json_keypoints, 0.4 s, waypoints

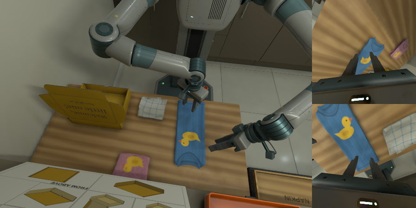R 511 -30 90, -4 7 -100, -62 -78 -4, 46. L 691 90 83, 1 -50 -87, 72 -60 35, 46. Base. Camera 979 -135 835, -52 -6 -85, -13 99 1
{"right": {"points": [515.7, -38.4, 209.2, 532.0, -3.8, 90.7, 490.7, -55.4, 88.4]}, "left": {"points": [690.5, 150.3, 186.7, 715.1, 70.3, 94.5, 667.5, 109.9, 71.2]}, "base": [0.0, 0.0, 0.000]}

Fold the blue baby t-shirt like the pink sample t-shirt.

{"right": {"points": [578.4, -90.2, 184.5, 603.1, -47.6, 70.2, 541.9, -72.4, 66.8]}, "left": {"points": [632.7, 121.4, 174.2, 665.5, 59.6, 71.3, 603.2, 79.1, 60.9]}}
